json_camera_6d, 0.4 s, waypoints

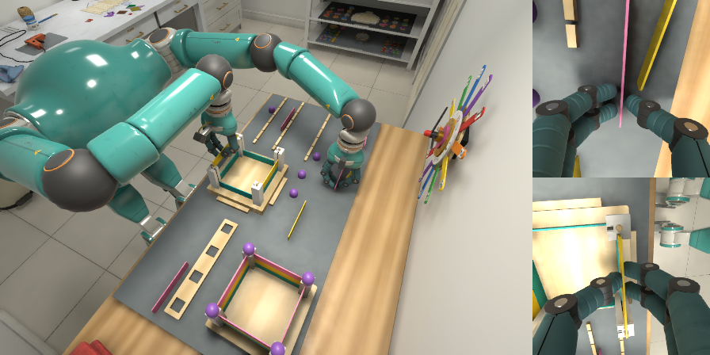R -117 -68 725, -6 58 81, -89 -41 22, 0, tips 0 -6 145, 12 8 146, -12 8 146. L 201 13 767, 2 62 79, 90 34 -29, 8, tips 0 13 145, 12 -13 146, -12 -11 147. Camera 651, -3 -61 -79
{"right": {"position": [-0.117, -0.068, 0.725], "rotation": [-0.460, 0.707, -0.537, -0.886, -0.409, 0.220], "gripper": 0.000, "thumb": [0.000, -0.006, 0.145], "index": [0.012, 0.008, 0.146], "middle": [-0.012, 0.008, 0.146]}, "left": {"position": [0.201, 0.013, 0.767], "rotation": [0.445, -0.708, 0.548, 0.895, 0.341, -0.286], "gripper": 0.008, "thumb": [0.000, 0.013, 0.145], "index": [0.012, -0.013, 0.146], "middle": [-0.012, -0.011, 0.147]}}

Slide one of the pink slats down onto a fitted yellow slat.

{"right": {"position": [-0.116, -0.045, 0.755], "rotation": [-0.459, 0.708, -0.537, -0.886, -0.409, 0.219], "gripper": 0.001, "thumb": [0.000, 0.010, 0.137], "index": [0.012, -0.003, 0.141], "middle": [-0.012, -0.003, 0.141]}, "left": {"position": [0.201, 0.013, 0.768], "rotation": [0.452, -0.706, 0.545, 0.892, 0.348, -0.290], "gripper": 0.000, "thumb": [0.000, 0.007, 0.145], "index": [0.012, -0.007, 0.146], "middle": [-0.012, -0.005, 0.147]}}
